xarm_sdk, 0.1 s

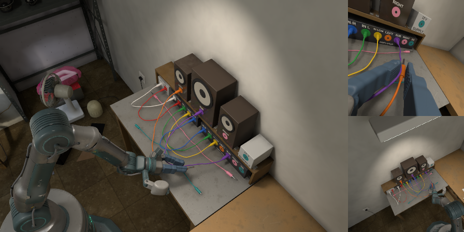R 633 24 91, 91 -19 -37, -15 -98 14, 12. Base. Camera 456 -517 1167, 16 60 -78, 95 -30 -3
arm.set_servo_cartesian([633.3, 24.0, 91.4, 159.1, -66.5, 10.7])
arm.set_gripper_position(117)
base.move(0.0, 0.0, 0.0)

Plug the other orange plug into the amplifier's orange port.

arm.set_servo_cartesian([654.2, 31.1, 119.2, 149.8, -65.9, 24.9])
arm.set_gripper_position(3)
base.move(0.0, 0.1, 0.0)
